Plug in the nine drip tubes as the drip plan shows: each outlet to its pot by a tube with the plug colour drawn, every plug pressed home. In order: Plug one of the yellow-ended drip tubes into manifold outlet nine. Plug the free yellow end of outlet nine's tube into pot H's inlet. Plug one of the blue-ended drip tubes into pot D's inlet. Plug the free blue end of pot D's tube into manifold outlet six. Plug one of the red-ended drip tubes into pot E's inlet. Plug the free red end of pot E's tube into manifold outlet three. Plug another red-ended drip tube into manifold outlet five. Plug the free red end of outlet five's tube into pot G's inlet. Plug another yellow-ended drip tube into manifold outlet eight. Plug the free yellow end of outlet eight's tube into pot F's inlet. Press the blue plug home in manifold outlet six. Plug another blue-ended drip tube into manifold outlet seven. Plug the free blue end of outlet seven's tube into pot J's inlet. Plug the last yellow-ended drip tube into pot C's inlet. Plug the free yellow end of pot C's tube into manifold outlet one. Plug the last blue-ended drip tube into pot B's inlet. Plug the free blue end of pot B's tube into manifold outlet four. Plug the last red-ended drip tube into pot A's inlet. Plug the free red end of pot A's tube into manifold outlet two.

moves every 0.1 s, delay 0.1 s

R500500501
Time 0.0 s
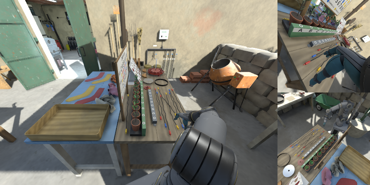C535 R566628349500600500466500594080t513490603i518589604m503590605e529552272 E480534

Rm500499500
Ri498500500m500484499
Ri496500500m500463488
Ri496500500m501452468
Ri497500500m502462463
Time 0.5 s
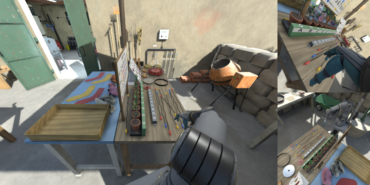C535 R566628349500600500466500594074t513490603i515589604m503564600e529552272 E480534

Rm502482471
hold
Rm500498494
Rm500500496
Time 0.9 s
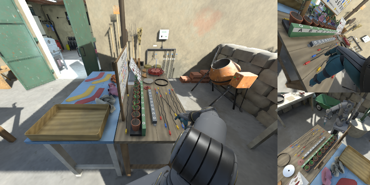C535 R566628349500600500466500594060t513490603i513589604m505537566e529552272 E480534

B498504496
B494513486
B488526472
B482539460
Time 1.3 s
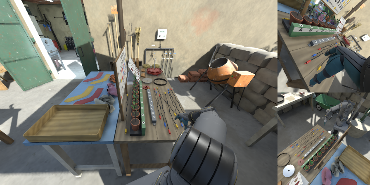C535 R566629347500600500467500594061t513489603i513589604m505537563e528552271 E480534

B478549450
B476555444
B475557441
B475555443
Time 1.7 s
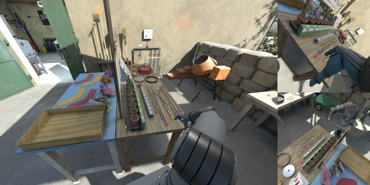C534 R566628346500600500468500595061t513489603i513589604m505537563e529552272 E480534

B478549448
B482540458
B487529470
B493516483
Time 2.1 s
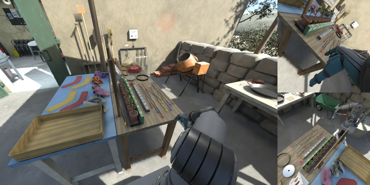C535 R565628345500600500467500594061t513489603i513589604m505537563e529551270 E480534

hold
hold
hold
hold
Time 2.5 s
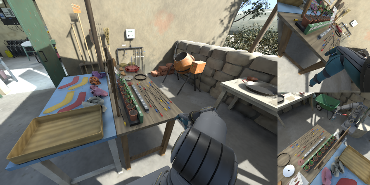C535 R567631351500600500465500594061t513489603i513589604m505537563e531554273 E480534

R493502504
R485504510
R470508518499499500500
R456511525
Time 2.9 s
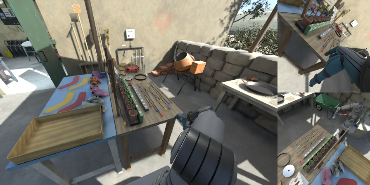C535 R565632352500600500465500594061t513489603i513589604m505537563e531554273 E480534

R446514531
R439516533500498500500
R436517534500498500500
R435517531499498500500
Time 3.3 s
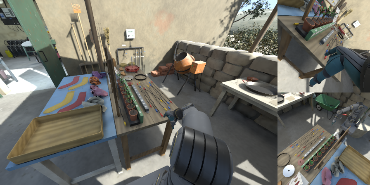C535 R549636361500600499464501593061t513489603i513589604m505537563e530554275 E480534

R433517524499498499500
R432517514
R430517502500498500500
R429517493500498500500
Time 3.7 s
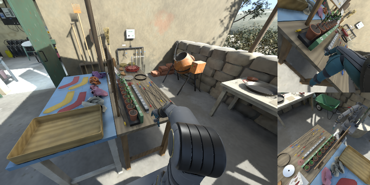C535 R528641368501600497462503593061t513489603i513589604m505537563e530555279 E480534

R429517487499497500500
R428517485
R428517485499497500500
R429517486499497500500
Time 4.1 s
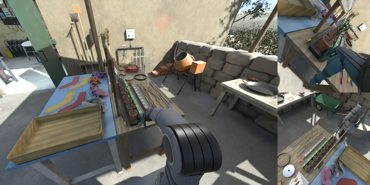C535 R506647364502600497460504592061t513489603i513589604m505537563e528555279 E480534

R435517492
R443517500
R456517513500499501500
R467518525
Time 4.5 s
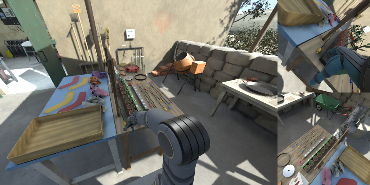C535 R486652362503600496458505591061t513489603i513589604m505537563e527556285 E480534

R477518533
R483517535500500500500
R488514530
R492510523
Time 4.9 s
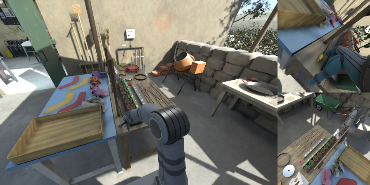C535 R478658371502600495457505590061t513489603i513589604m505537563e523560297 E480534

R495505514
hold
R500501503
hold
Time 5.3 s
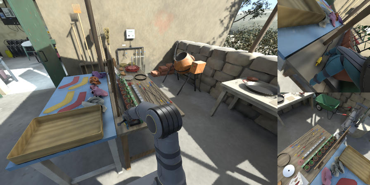C535 R477660375502600495457505590061t513489603i513589604m505537563e521562302 E480534

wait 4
R501499501
hold
hold
hold
R500505502
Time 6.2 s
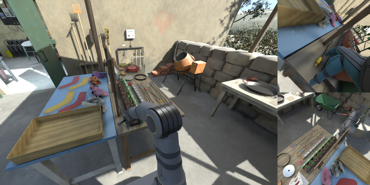C535 R477660375502600495457505590061t513489603i513589604m505537563e521563303 E480534

R499510504
R499514505
R499515504
R500512501
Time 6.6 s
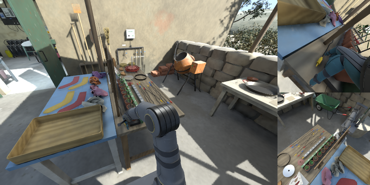C535 R476663376502600495457505590061t513489603i513589604m505537563e520564304 E480534

R501508498
R503504494
R505501490
R507500486
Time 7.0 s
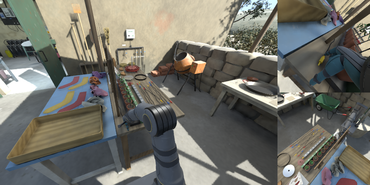C535 R477665376502600495457505590061t513489603i513589604m505537563e519564305 E480534

R508500482
R510500477
R511500473
R512500472
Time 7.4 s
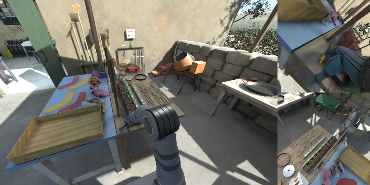C535 R479665370502600496457505590061t513489603i513589604m505537563e519562302 E480534

R512500473
R510500478499500500500
R507500483
R504500490
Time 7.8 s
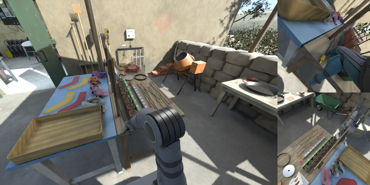C535 R483665362502600496457505590061t513489603i513589604m505537563e519559295 E480534

hold
hold
hold
hold
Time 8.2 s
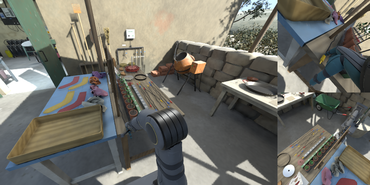C535 R483665360502600495457505590061t513489603i513589604m505537563e520559293 E480534

hold
R501496500t500505501i499495501
R501492500t500509500i499490499
R500485500500502500500t500511496i500488495
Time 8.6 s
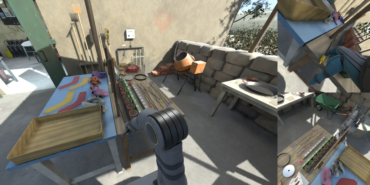C535 R483665360502600495457506590057t513492604i513586605m505537563e520559293 E480534

R499481501500504500500t500513489i500487488
R498480501501510499500t500512487i500489488
R497481502501515498500t500511490i500490492
R496484502502520497500t501511495i501490497
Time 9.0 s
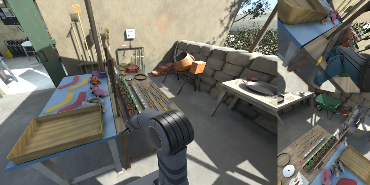C535 R483660360502600495463505593033t513508594i513569593m505537563e522557290 E480534

R496485503502523497500t501511498i501490499
R496487503502525497500t501506499i501495499e494500496
R496487504502526497500i501495500
R496488504502526497500t500504500i500496500
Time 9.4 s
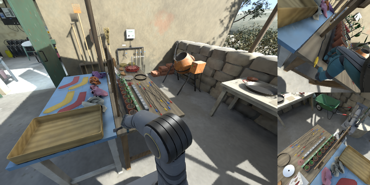C535 R482655360504600496486505599017t514518591i514560591m505537563e519557286 E480534

R496488503501526496500t499499500i500497500
R496490503501526496500t500507498i502489496m500500498
R496491503500526496500t500501500i500499500m500500499
R497496503500526496500t501504499i501496499
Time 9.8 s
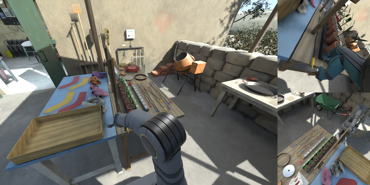C535 R481652361507600495514504599011t514521590i515553590m505537562e516557287 E480534

R498499503500526496500t500500501i499505502m500500501
R500504503500526496500
R501506504499526497500
R502508504499526497500
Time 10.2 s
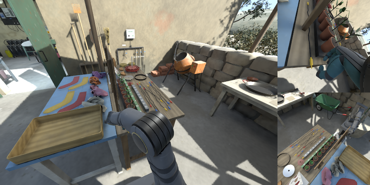C535 R480651362509599493542502591011t514523591i515556591m505537562e511560291 E480534

R502509504499526497500
R502509504499526496500
R502509504498526496500
R502509505498526497500
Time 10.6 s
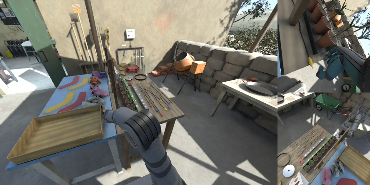C535 R481654363510599489565501576011t514522591i514556592m505537562e505564296 E480534

R502509504498526497500
R502509504498525497500
R502508504498523498500
R502507504498519498500
